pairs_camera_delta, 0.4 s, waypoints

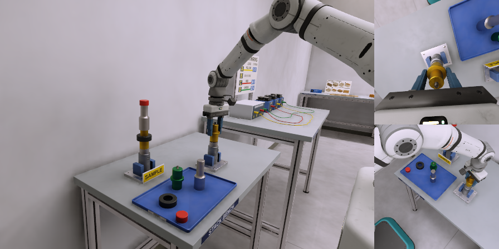R 119 33 969, -4 97 24, -77 13 -63, 47. Base. Camera 417, 5 -97 -24

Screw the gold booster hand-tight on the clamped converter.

position x=+0 y=-2 z=+0 rotation rx=-0.2 ry=-0.1 rz=+0.4 grip=+11
